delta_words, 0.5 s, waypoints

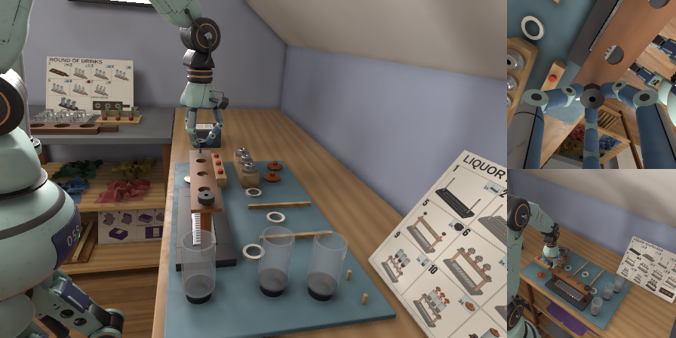R -121 264 749, 0 100 0, -97 0 -25, 25, tips 0 -20 146, 18 10 146, -18 10 146. Base. Camera 449, 3 41 91, 100 -7 0

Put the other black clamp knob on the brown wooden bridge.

R down 7 close 15t500510496i487491493m513494494 B500500500
